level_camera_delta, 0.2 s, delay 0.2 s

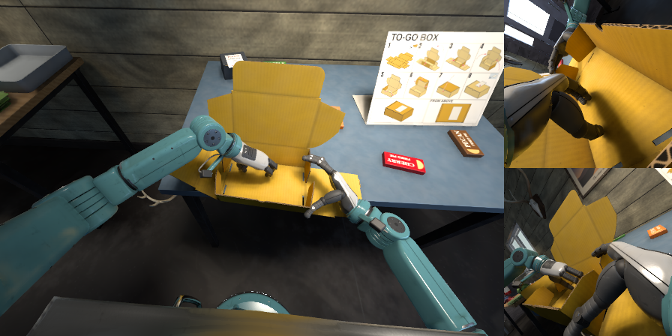R 137 457 283, -98 13 14, 11 -25 96, 96, tips 10 -35 107, 21 118 116, 10 124 113. L 13 508 358, 7 96 27, -99 3 15, 58, tips 13 -9 124, 21 -81 125, 4 -82 125. Base. Head 4 54. Camera 1325, 0 81 59, 100 0 0

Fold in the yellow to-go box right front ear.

R501504502496501501500t505503503i500500500m495499500 L498515501498500499497t503496501i500499500m500500500 B500500500 E501500
